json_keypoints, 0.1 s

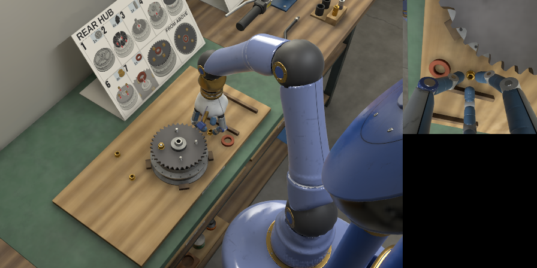R 449 -139 49, 0 0 -100, 99 -15 0, 22, tips 0 -19 147, 16 9 147, -16 9 147. Camera -63 538 1157, 37 -46 -80, -77 -63 0
{"arm": {"points": [449.6, -139.0, 168.7, 428.5, -136.1, 48.7, 469.7, -142.4, 48.6], "thumb": [0.0, -19.0, 147.0], "index": [16.1, 9.3, 146.7], "middle": [-16.4, 9.1, 147.0]}}

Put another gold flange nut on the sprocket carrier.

{"arm": {"points": [449.8, -138.6, 158.8, 428.8, -135.7, 38.9, 470.1, -142.0, 38.8], "thumb": [0.0, -18.5, 146.3], "index": [16.3, 9.7, 146.2], "middle": [-16.8, 9.4, 146.5]}}
